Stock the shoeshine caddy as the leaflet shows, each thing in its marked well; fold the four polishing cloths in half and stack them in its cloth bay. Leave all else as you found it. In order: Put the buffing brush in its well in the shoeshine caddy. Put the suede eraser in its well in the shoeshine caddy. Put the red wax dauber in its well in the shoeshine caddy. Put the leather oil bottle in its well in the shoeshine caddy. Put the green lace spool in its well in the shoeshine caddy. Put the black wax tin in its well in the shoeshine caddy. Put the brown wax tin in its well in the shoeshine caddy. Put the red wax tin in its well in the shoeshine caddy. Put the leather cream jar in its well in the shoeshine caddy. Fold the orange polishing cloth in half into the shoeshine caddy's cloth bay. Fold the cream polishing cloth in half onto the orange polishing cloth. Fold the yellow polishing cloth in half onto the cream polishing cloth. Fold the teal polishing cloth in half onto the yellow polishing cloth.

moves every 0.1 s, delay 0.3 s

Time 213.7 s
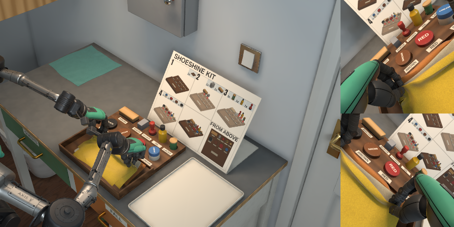C540 R468783515500600500556500583000t515534625i524548625m507549626r490543556l478542551e437729412 L436782551500600500421500439000t520455622i523441624m506455624r490457556l478458550e339726575

hold
Rt502528489i496490495m498489493r499500501 Lt498485493i499507498m499507495r499500501l500500501
Rt501514495i499501500m499500497r500499502l501498502 Lt497498498i499501500m500496499r500502503
Rt500498498i500513501m500515500r500498505l500499504 Lt495513502i500494501m500483501r500502505l501502504
Rt500492499i500517501m502515500r500497508l500498505 Lt495519502i500492501m500478502r500502508l501502505
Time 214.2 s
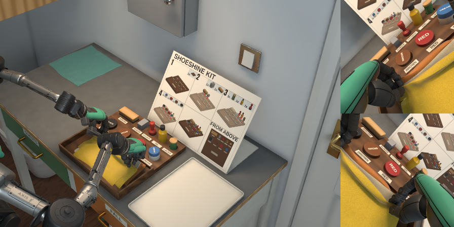C540 R468784516500600500556500583000t515534625i525548625m507549626r490543556l478542551e437729412 L436782551500600500421500439000t520455622i523441624m506455624r490457556l478458550e339726574

Rt500488500i500518499m501517500l500499504 Lt494522503i501492501m500480501r500501507
Rt500492501i499511500m500508500r500499505l500500502 Lt498511501i501496500m500490500l500501503
Ri499504500l501500502 Lt499503500i500499500m500498500r500500502
Lt500499500l500500502
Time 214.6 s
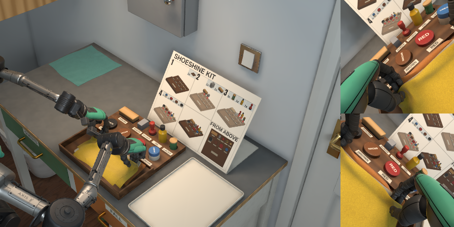C540 R468784515500600500556500583015t515531624i525560626m506562626r490540562l478540555e437729412 L436782551500600500421500439017t516468624i523435625m506437626r490460563l479460555e339726575

Rm500499500
Rl500500502 Ll501500502
R500499500 L500499500
hold
R500498500 L500498500l500500501
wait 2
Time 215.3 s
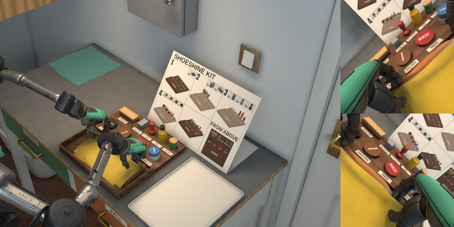C540 R468784516500600500556500583026t515526625i524567626m506567626r490540566l478539559e437729412 L436782551500600500421500439026t515474624i523432625m506432625r490460566l479461559e339726575

L500499500
hold
R500499500
hold
R500498500t500505500i500494500m500494500 L499499499t500495500i500504500m500505500
R499497499 L499497499
